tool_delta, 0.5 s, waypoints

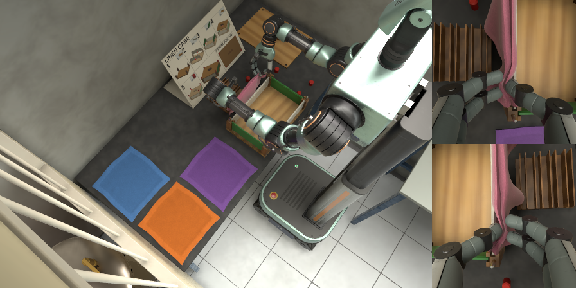R 160 1406 912, -19 91 -37, -79 8 61, 3, tips 0 -10 143, 12 10 144, -12 10 144. L 45 1406 771, 33 91 26, 75 -8 -66, 1, tips 0 10 143, 12 -9 145, -12 -9 145. Base. Camera 2368, -2 93 38, 100 2 0

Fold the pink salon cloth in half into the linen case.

R493457519500504500497t500520489i500485494m500486494 L493542518500504500499t500480489i500515492m500516493 B500500500
